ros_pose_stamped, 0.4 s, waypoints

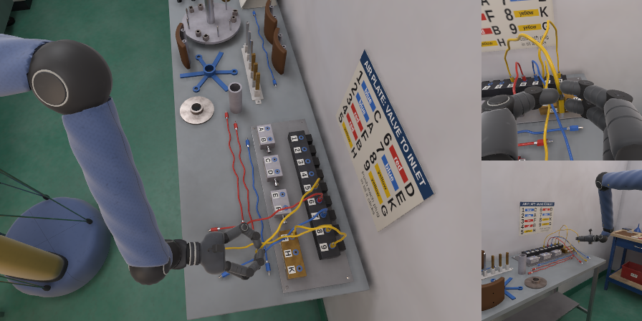R -68 -1153 161, 22 -94 -27, -97 -19 -13, 4, tips 0 -16 159, 15 6 160, -15 15 160. Base. Camera -252 -1130 1041, 46 7 -88, 13 -99 -1
pose: {position: {x: -0.0680, y: -1.1526, z: 0.1614}, orientation: {x: 0.590, y: -0.535, z: 0.498, w: 0.343}}
gripper: {position: 0.0038}
thumb: {thumb_x: 0.0000, thumb_y: -0.0156, thumb_z: 0.1587}
index: {index_x: 0.0152, index_y: 0.0062, index_z: 0.1604}
middle: {middle_x: -0.0152, middle_y: 0.0153, middle_z: 0.1601}
base: {forward: 0.0000, left: 0.0000, turn_left: 0.000}

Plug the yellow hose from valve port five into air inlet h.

pose: {position: {x: -0.0704, y: -1.2050, z: 0.1259}, orientation: {x: 0.602, y: -0.425, z: 0.589, w: 0.331}}
gripper: {position: 0.0000}
thumb: {thumb_x: 0.0000, thumb_y: -0.0075, thumb_z: 0.1547}
index: {index_x: 0.0152, index_y: -0.0009, index_z: 0.1564}
middle: {middle_x: -0.0152, middle_y: 0.0091, middle_z: 0.1571}
base: {forward: -0.0001, left: 0.0000, turn_left: -0.001}
